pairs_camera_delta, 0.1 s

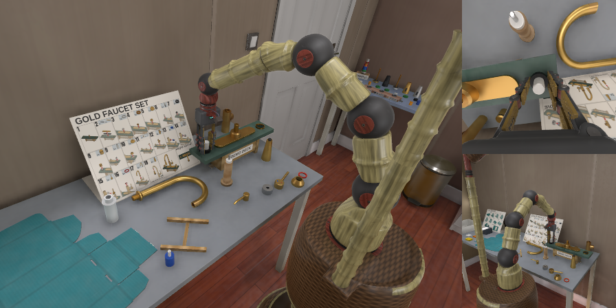R -105 -32 1230, -9 82 57, -80 28 -53, 40. Base. Camera 818, 9 -81 -57

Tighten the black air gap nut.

position x=-1 y=-1 z=+1 rotation rx=-2.3 ry=+23.1 rz=+16.5 grip=-5 | base forward=+0 left=+0 turn_left=+0.0
